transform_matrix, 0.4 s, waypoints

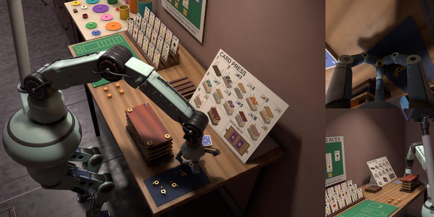R 387 -480 11, 0 1 -100, -94 -34 0, 15, tips 0 -16 132, 14 8 132, -13 8 132. Base. Camera -50 -1092 1079, 32 63 -71, 89 -45 0
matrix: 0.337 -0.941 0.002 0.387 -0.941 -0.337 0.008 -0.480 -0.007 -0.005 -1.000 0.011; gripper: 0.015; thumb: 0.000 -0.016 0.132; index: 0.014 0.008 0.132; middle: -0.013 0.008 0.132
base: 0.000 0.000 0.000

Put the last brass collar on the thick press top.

matrix: 0.337 -0.941 0.002 0.387 -0.941 -0.337 0.008 -0.478 -0.006 -0.005 -1.000 0.051; gripper: 0.000; thumb: 0.000 -0.013 0.130; index: 0.011 0.007 0.130; middle: -0.009 0.005 0.130
